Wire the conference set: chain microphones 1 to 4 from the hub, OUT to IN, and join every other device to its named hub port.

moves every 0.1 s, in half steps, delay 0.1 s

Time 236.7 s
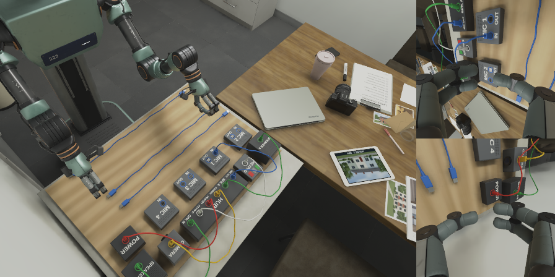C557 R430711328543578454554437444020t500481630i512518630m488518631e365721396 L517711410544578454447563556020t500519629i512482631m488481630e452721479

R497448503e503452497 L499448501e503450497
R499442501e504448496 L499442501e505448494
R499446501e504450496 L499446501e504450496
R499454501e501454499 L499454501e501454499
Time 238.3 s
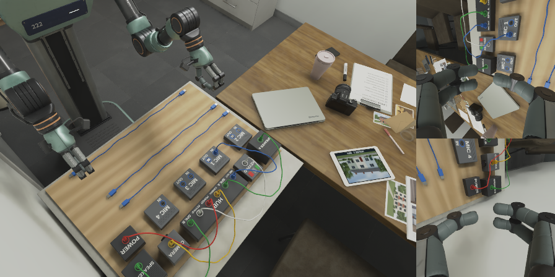C557 R430676328543578454554437444020t500481630i512518630m488518631e364685397 L517676410544577454447563556020t500519629i512482631m488481630e452685479

hold
hold
hold
R482518516501500501500t500498500i500502500m500502500 L485520527501498501500t500502500i500498500m500499500
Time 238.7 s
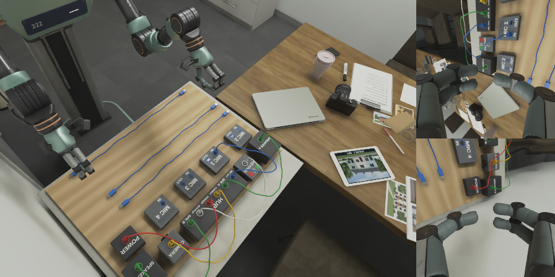C557 R430676328543578454554437444020t500481630i512518630m488518631e364685397 L517676410544577454447563556020t500519629i512482631m488481630e452685479

R466544534502500504500 L472544553506498503500
R451568547503500508500 L460568575510496504500
R445574553505500510500 L456574582510496504500m500499500
R440586558509500514500 L452584589514496505500
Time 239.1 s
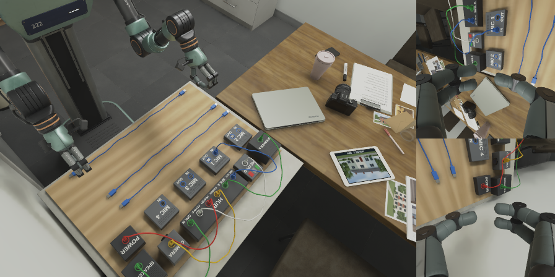C557 R423686334540580455556440443023t500479630i512520631m488520631e360692402 L512686421543580459444560558023t500521629i512480631m488481630e448692486

R440588558510500515500 L455584589517498508500
R441590557513500518500 L453588591520498511500
R441592557513500521500 L453592591522496512500
R442590556515500522500 L453588588523496513500
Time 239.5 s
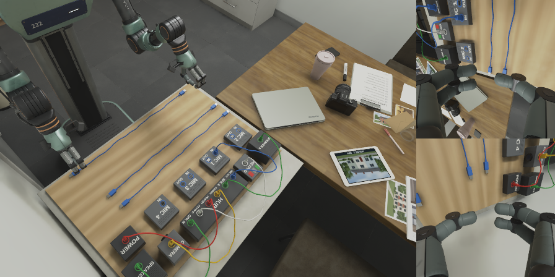C557 R409707347529588463563453438023t500479630i512520631m488520631e348703416 L501707442538588471440547564024t500521629i512480631m488480631e438704507

R442592556518500525500 L455590586526496516500
R446592551521500528500 L457592583529496519500
R449592548524500530500 L459592579529496522500
R456588541522498532500 L464588570529494525500
